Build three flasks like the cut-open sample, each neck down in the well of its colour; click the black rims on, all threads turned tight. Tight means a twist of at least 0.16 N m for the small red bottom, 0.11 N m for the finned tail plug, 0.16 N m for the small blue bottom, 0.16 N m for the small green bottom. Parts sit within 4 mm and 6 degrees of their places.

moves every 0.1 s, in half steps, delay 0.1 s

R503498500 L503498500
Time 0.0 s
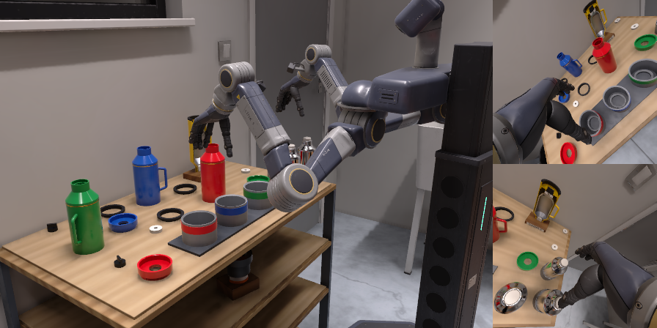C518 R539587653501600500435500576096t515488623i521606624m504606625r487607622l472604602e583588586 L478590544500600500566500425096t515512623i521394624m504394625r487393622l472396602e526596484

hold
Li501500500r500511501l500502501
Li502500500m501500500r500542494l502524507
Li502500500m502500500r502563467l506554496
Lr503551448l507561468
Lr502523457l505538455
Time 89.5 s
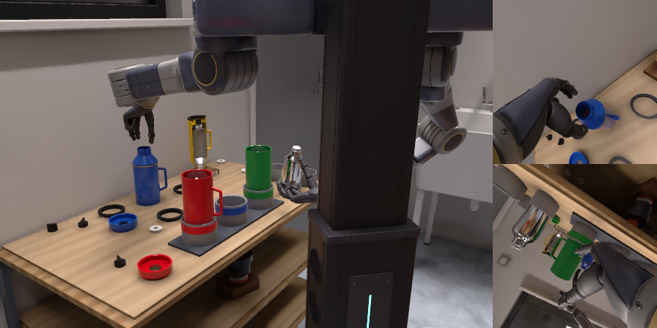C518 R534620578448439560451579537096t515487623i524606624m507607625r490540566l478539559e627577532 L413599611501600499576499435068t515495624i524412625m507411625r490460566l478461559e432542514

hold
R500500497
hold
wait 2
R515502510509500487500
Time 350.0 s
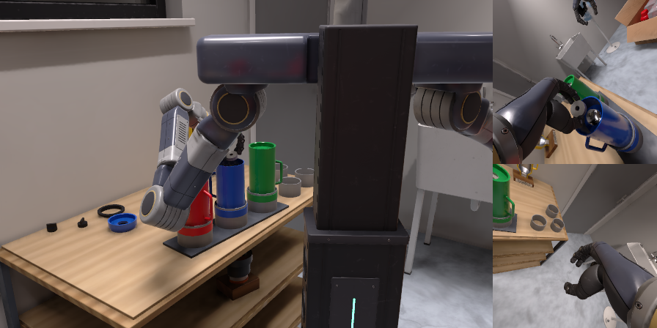C518 R600590572500600500478500597044t515517624i524576625m506576625r490540566l478539559e660579507 L487600565515596525418526449032t515477624i524429625m506429625r490459556l478458551e453608484

L499494492472500512500e452452537
L497494493472500512500
L497496493475500511500
L497496493479500509500
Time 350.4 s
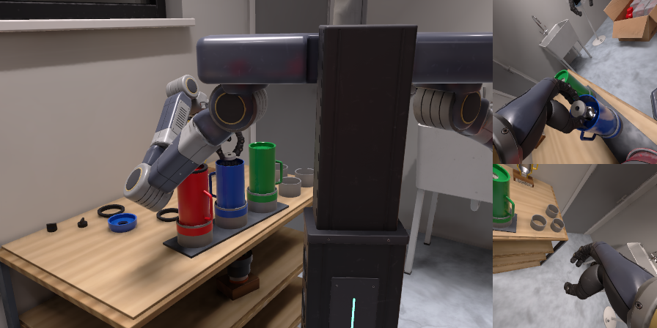C518 R600590572500600500478500597044t515517624i524576625m506576625r490540566l478539559e660579507 L486599564507600506416509446032t515477624i524429625m506429625r490457555l478458551e443598492

L499498494487500505500
hold
hold
hold
hold
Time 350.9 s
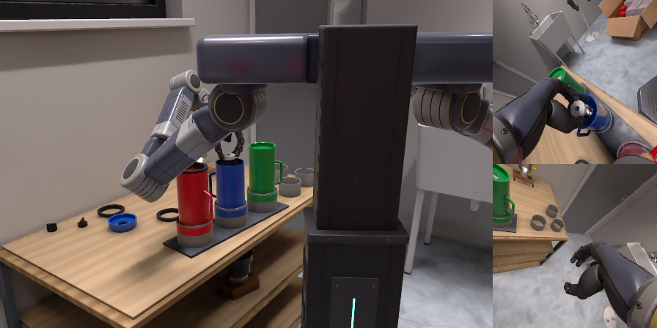C518 R600590572500600500478500597044t515517624i524576625m506576625r490540566l478539559e660579507 L486599562502600495416499446032t515477624i524429625m506429625r490457555l478458551e440594496

L501506498
L501510498
L501510498
L501510498
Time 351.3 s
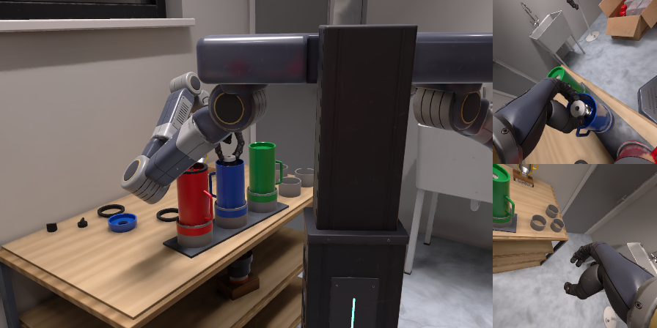C518 R600590572500600500478500597044t515517624i524576625m506576625r490540566l478539559e660579507 L486601563502600495416499446032t515477624i524429625m506429625r490457555l478458551e441595496

L501510498
L501510498
L500508497
L500508497
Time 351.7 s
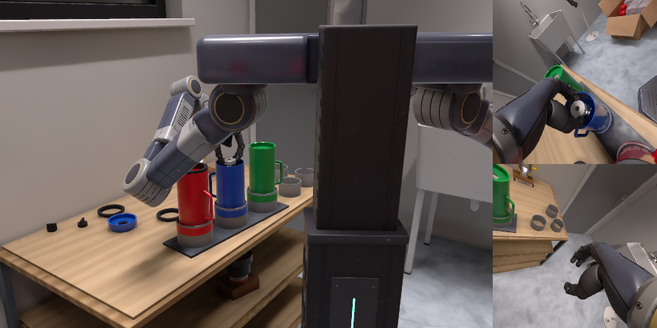C518 R600590572500600500478500597044t515517624i524576625m506576625r490540566l478539559e660579507 L486603563502600495416499446032t515477624i524429625m506429625r490457555l478458551e442597495

L501510498
L501510498
L500508500
L498506499
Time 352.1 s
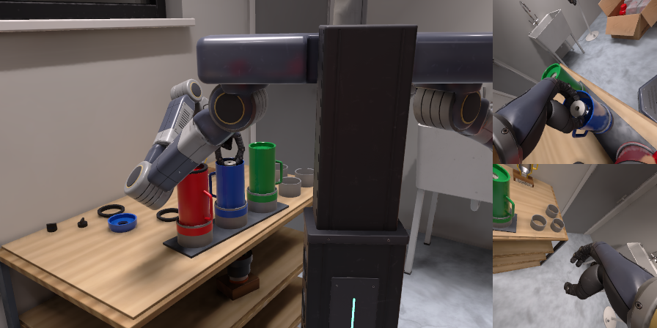C518 R600590572500600500478500597044t515517624i524576625m506576625r490540566l478539559e660579507 L486605563502600495416499446032t515477624i524430625m506429625r490457555l478458551e443598494

L500506497t500490498m500504499
L500500500t501488497i500505499m500505498
L498498499t501487497m500506499
hold
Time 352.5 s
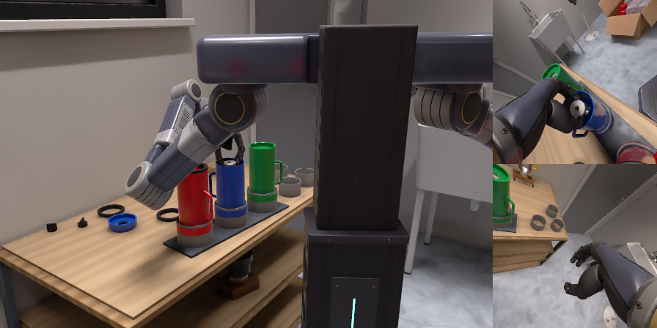C518 R600590572500600500478500597044t515517624i524576625m506576625r490540566l478539559e660579507 L486605563502600495416499446032t515476624i524430625m506429625r490457555l478458551e443598494

hold
Li499506499m500506498
L501500498
Lt501490497i499505499
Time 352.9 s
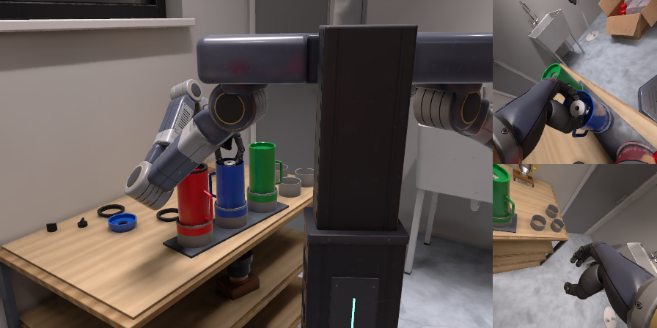C518 R600590572500600500478500597044t515517624i524576625m506576625r490540566l478539559e660579507 L486605563502600495416499446032t515476624i524430625m506429625r490457555l478458551e443598494

Lt500492499i499503500m500504499
L503500500
Lt501492499
L502500501t501490498i500504499
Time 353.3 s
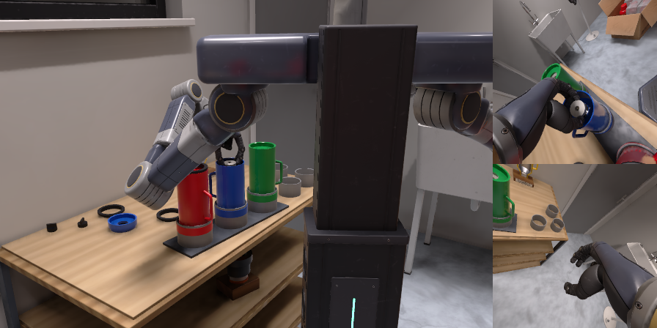C518 R600590572500600500478500597044t515517624i524576625m506576625r490540566l478539559e660579507 L486605563502600495416499446032t515477624i524429625m506429625r490457555l478458551e443598494

L502502501t501488497i500505499m500505498
L500504500t501487497m500506498
L501506498i499506499
L500506497
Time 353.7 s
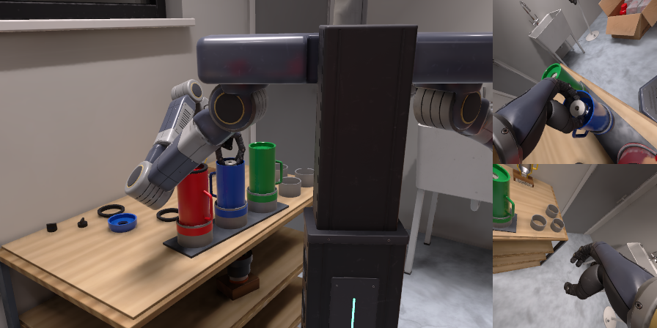C518 R600590572500600500478500597044t515517624i524576625m506576625r490540566l478539559e660579507 L486606563502600495416500446032t515476624i524430625m506429625r490457555l478458551e443598494

L500506497
hold
hold
L501492498
L501476498
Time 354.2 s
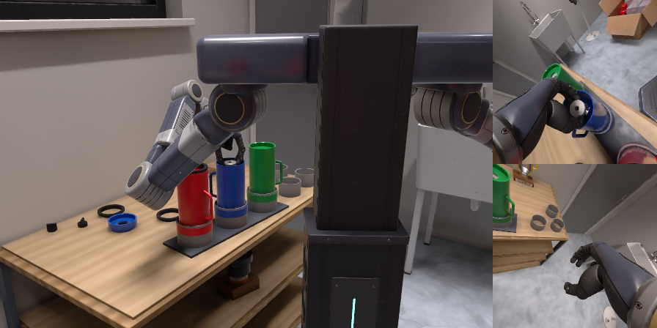C518 R600590572500600500478500597044t515517624i524576625m506576625r490540566l478539559e660579507 L486606563502600496416500446032t515476624i524430625m506429624r490457555l478458551e443598494

L501464498t501490498i499504499m499505499
L500460497t501492498i499503499m499504499
L500462497
L502470497m500504499
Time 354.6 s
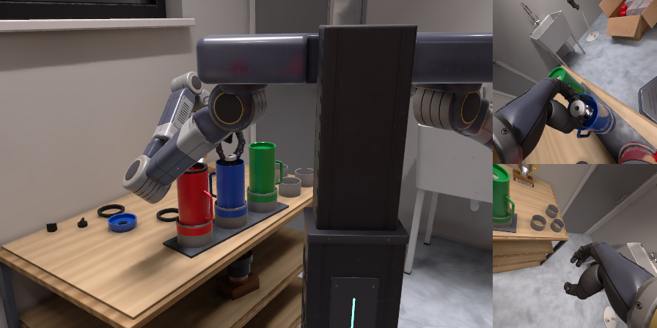C518 R600590572500600500478500597044t515517624i524576625m506576625r490540566l478539559e660579507 L486599563502600495416499446032t515476624i524429625m506429625r490457555l478458551e441595497

L501482498
hold
hold
hold
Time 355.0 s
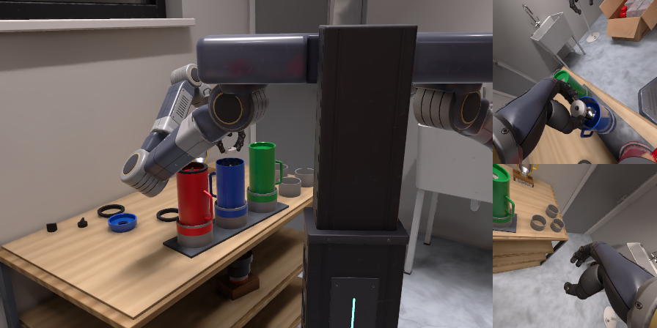C518 R600590572500600500478500597044t515517624i524576625m506576625r490540566l478539559e660579507 L487595563502600495416499446032t515476624i524429625m506429625r490457555l478458551e440592500

L501500508
L504500518
L505498513
hold
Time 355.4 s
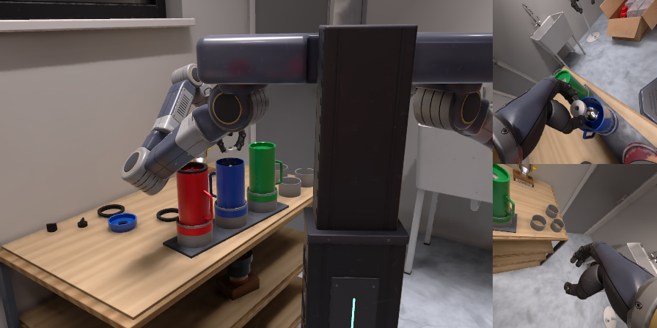C518 R600589572500600500478500597044t515517624i524576625m506576625r490540566l478539559e660579507 L487595565502600495416499446032t515476624i524429625m506429625r490457555l478458551e440592501

hold
hold
L500516490503500502500
L499532484507500505500e506522470
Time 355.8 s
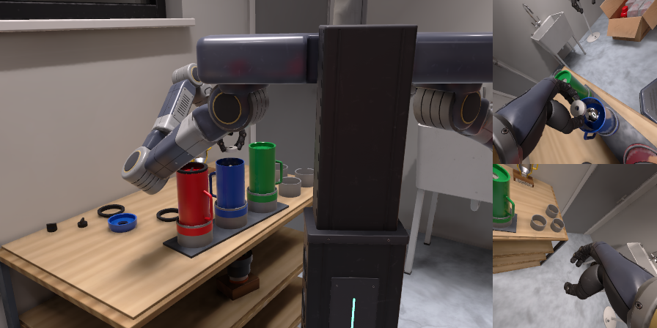C518 R600590572500600500478500597044t515517624i524576625m506576625r490540566l478539559e660579507 L487595566502600496416499446032t515476624i524429625m506429625r490457555l478458551e440591502

L499534484507500505500
L499532487
L500526493502500501500
L500520497
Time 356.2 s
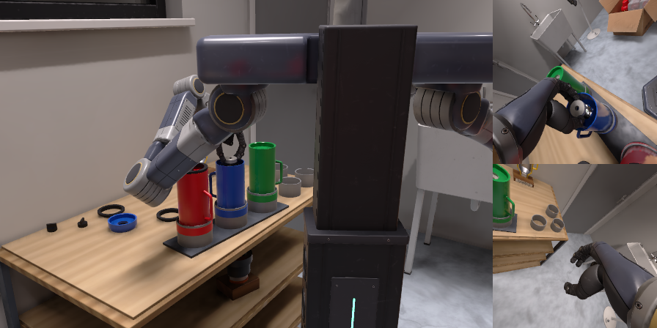C518 R600589572500600500478500597044t515517624i524576625m506576625r490540566l478539559e660579507 L487603563500600499416499446032t515476624i524429625m506429625r490457555l478458551e442597495

L501512498
L500508497
L500508497
L500508497t500490498i500505499m500505498
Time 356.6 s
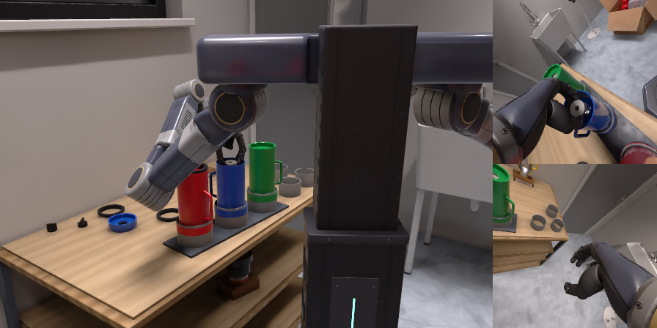C518 R600590572500600500478500597044t515517624i524576625m506576625r490540566l478539559e660579507 L487606563499600500416499446032t515476624i524429625m506429625r490457555l478458551e443599494

L500506500t500488497i499506499m500505498
Lt500487497
hold
hold
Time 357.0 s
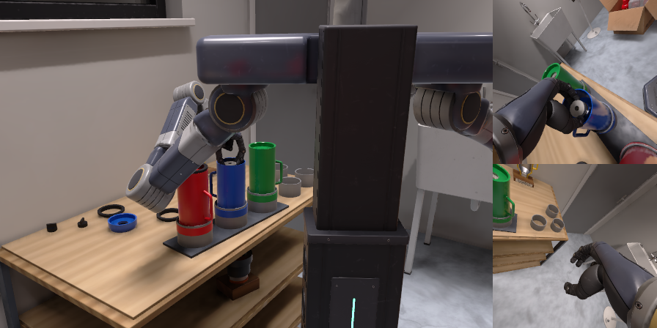C518 R600590572500600500478500597044t515517624i524576625m506576625r490540566l478539559e660579507 L487606563500600500416499445032t515476624i524430625m506430624r490457555l478458551e444599493

L501500498500500500500
hold
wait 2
Lt500492499i500503500m500503500
Lt500499500i500501500m500501500
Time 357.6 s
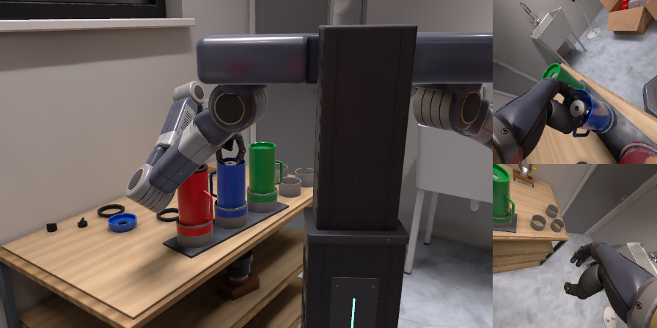C518 R600590572500600500478500597044t515517624i524576625m506576625r490540566l478539559e660579507 L487606563500600500416500445032t515476624i524430625m506430624r490457555l478458551e444599493

L501500498499500502500t500501500i500499500m500499500
Lt500502500i500497500m500497500
Lt500503500i500496500m500495500
Lt500506500i500495500m500493500r500501501l500501501
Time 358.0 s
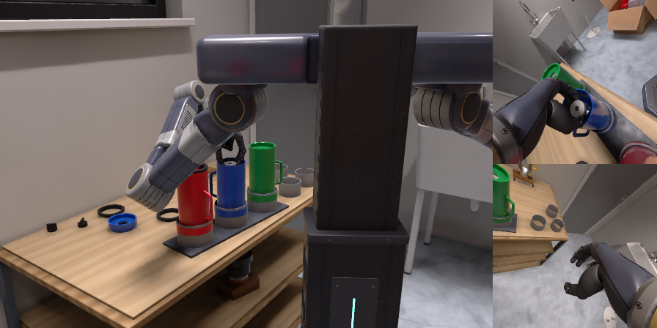C518 R600590572500600500478500597044t515517624i524576625m506576625r490540566l478539559e660579507 L487606563499600499416499445034t514478624i524427625m506430625r490457555l478458551e443599493

Lt500507500i500496500m500491500r500501502l500500503
Lt501509500m501490501r500501505l500501504
Lt501510501m501489502r500501504l501502506
Lt501511501i500499500m501488502r500502506l501501503
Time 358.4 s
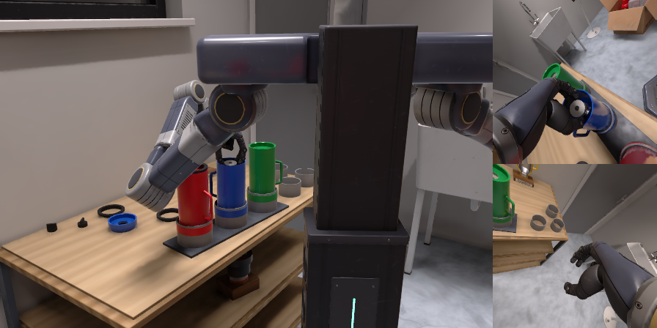C518 R600589572500600500478500597044t515517624i524576625m506576625r490540566l478539559e660579507 L487606563499600500416499445038t515478623i524423625m506428624r490458558l478458554e443599493

Lt501511501m501487502r500501505
Lt501512501m500487502r500501505l500500502
Lm500489502r500500502
Lt500513501r500500501
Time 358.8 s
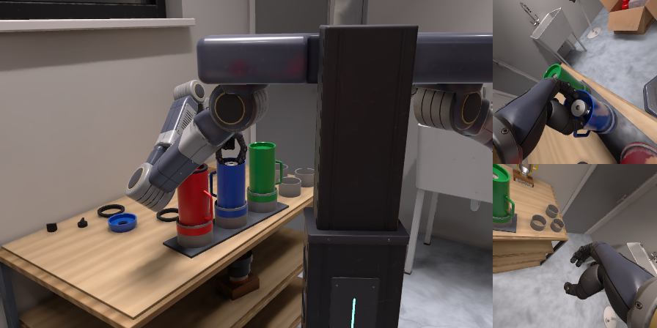C518 R600590572500600500478500597044t515517624i524576625m506576625r490540566l478539559e660579507 L487606564499600500416500445042t515480624i524422625m507424624r490460565l478460558e443599493

Lm500488502l501501501
Lt501514500
Lt501514500m500487502
Lt501515500m500486502
Lt501516500
L500504497t501517500m500485502
L500500497
L500492497t501518500m499485502
L500480497
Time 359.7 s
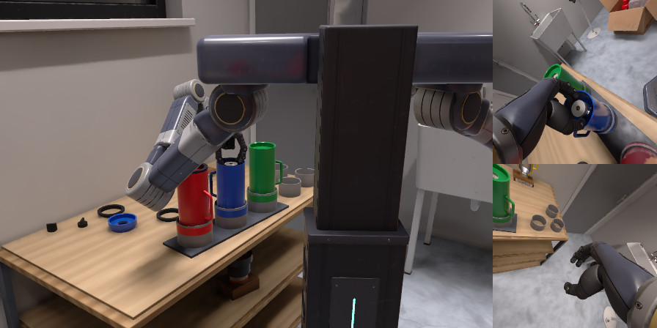C518 R600590572500600500478500597044t515517624i524576625m506576625r490540566l478539559e660579507 L487605563499600500416499445045t515483624i524422625m506423625r490460566l479461559e443599494

L500468497
L500458497t500509500m500493501
L500460497t499492500i500502500m500506499
L501478498t500482500i499504500m500512498r500500498l500500498
